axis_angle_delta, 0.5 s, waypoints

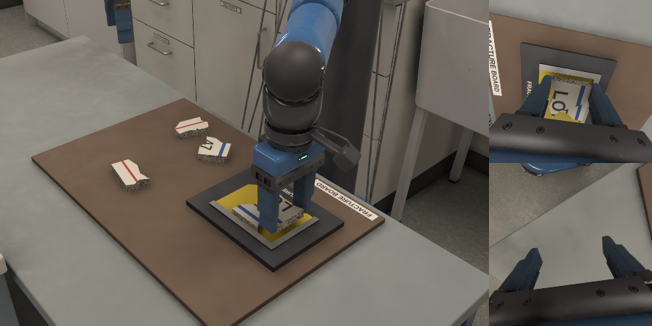R 461 12 121, 0 0 -100, 0 100 0, 94. L 365 625 55, 0 0 -100, 95 33 0, 58. Base. Camera 682 1209 595, -33 -76 -57, -92 39 1

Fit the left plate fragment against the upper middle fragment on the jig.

right position: 0.0 0.0 0.0
left position: 0.4 0.3 -1.5; gripper: 4.5
